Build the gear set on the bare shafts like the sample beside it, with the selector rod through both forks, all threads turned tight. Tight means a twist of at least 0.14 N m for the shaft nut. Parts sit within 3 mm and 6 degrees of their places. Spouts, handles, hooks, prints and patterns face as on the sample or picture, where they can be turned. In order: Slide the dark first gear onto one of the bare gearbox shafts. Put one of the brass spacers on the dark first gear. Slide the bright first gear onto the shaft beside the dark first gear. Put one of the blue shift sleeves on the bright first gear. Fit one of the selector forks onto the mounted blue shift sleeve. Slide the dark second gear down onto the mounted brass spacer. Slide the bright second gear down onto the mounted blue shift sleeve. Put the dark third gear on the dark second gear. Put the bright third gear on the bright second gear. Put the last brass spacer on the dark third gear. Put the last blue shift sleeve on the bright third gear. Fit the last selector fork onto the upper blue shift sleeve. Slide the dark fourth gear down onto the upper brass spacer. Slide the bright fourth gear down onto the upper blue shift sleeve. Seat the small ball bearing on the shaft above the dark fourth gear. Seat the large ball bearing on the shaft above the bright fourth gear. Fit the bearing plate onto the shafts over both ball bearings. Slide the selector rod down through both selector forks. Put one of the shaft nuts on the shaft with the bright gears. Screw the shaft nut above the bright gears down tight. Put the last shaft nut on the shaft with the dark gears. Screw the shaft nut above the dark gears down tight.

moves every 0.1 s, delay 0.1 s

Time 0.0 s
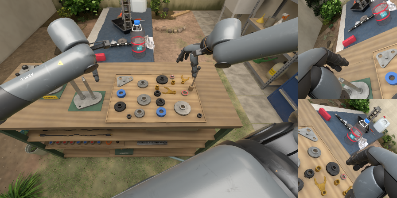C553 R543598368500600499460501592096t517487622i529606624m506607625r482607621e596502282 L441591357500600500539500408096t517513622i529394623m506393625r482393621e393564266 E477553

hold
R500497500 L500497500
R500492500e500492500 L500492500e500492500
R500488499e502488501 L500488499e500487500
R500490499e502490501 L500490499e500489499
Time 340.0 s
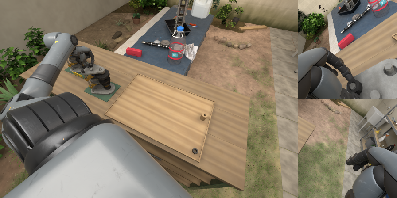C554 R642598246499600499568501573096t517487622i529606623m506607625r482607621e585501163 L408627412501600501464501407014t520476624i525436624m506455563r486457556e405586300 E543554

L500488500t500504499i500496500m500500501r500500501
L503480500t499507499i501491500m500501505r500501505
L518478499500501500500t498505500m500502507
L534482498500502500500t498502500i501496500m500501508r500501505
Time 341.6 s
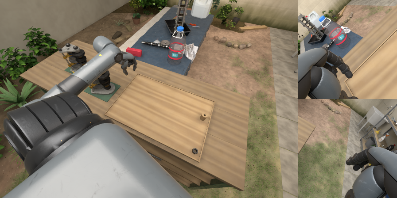C554 R642598246499600499568501573096t517487622i529606623m506607625r482607621e585501163 L477626390500600501436501423023t517481623i526427625m506456575r487459567e409593300 E543554

L546512471500508499500
L545512471500508499500
L543512469500508500500
L542512468500508500500
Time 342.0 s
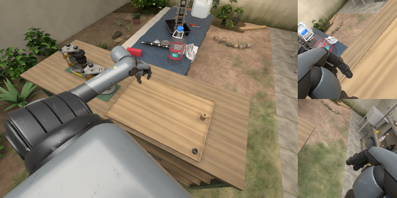C554 R642598246499600499568501573096t517487622i529606623m506607625r482607621e585501163 L495631379501600501428502431023t517481623i526427625m506456575r487459567e412597300 E543554

L541512467500508499500
L540513465499507499500
L539514463499507500500
L538513463500508500500
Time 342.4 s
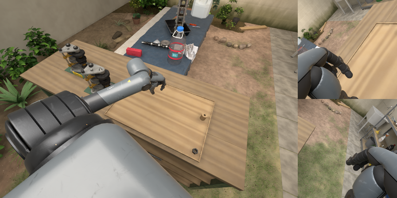C554 R642598246499600499568501573096t517487622i529606623m506607625r482607621e585501163 L513637363501600501420501439023t517481623i526427625m506456575r487459567e418602300 E543554

L536513463500508499500
L535513461500508499500
L533513460500508500500
L533513458500508500500
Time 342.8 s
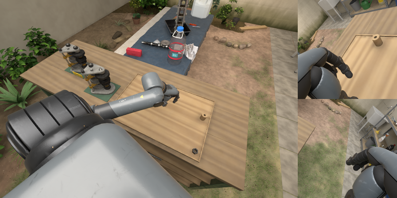C554 R642598246499600499568501573096t517487622i529606623m506607625r482607621e585501163 L529643346501600501414502450023t517481623i526427625m506456575r487459567e424607299 E543554

L532513457500508499500
L530513457499508499500
L528514455499507500500
L526514455500507500500
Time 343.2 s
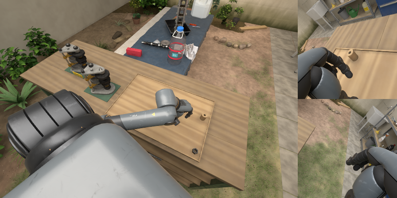C554 R642598246499600499568501573096t517487622i529606623m506607625r482607621e585501163 L543649327502600500408502460023t517481623i526427625m506456575r487459567e433613297 E543554

L524514454500508499500
L522515453500508500500
L519517453500507500500
L516517456500506499500
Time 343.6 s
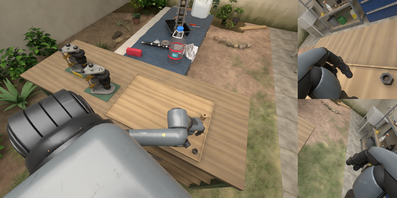C554 R642598246499600499568501573096t517487622i529606623m506607625r482607621e585501163 L553656306501600501404501471023t517481623i526427625m506456575r487459567e440618292 E543554

L510517467499504499500
L505515479499502500500
L501509490
hold
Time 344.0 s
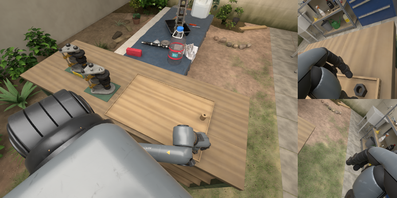C554 R642598246499600500568501573096t517487622i529606623m506607625r482607621e585501164 L557663294502600500403502476023t517481623i526427625m506456575r487459567e444620286 E543554

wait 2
L500500500
hold
L501500500
L501500501
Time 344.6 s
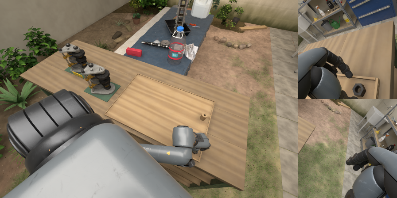C554 R642598246499600500568501573096t517487622i529606623m506607625r482607621e585501163 L557663293502600500403502476023t517481623i526427625m506456575r487459567e444620285 E543554

hold
hold
hold
L502493498500496500500
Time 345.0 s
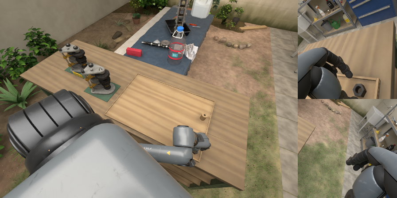C554 R642598246499600500568501573096t517487622i529606623m506607625r482607621e585501163 L558663294502600500403502476023t517481623i526427625m506456575r487459567e444620285 E543554

L505485497500491500500
L510480494500488500500
L514481492501485500500
L510489496501483500500
